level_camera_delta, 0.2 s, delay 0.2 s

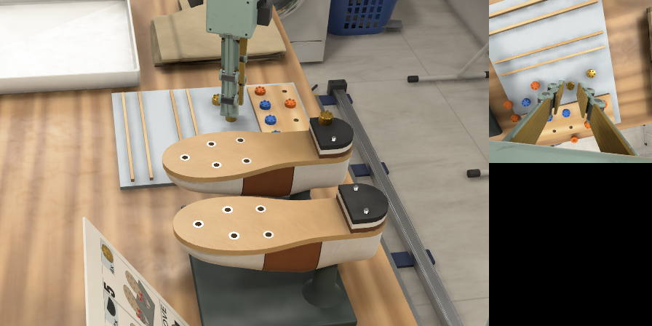R 17 823 1239, 0 100 0, 22 0 98, 33. Base. Camera 1737, 3 62 79, 100 -5 0

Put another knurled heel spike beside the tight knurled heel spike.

R500519500500500500500 B500500500
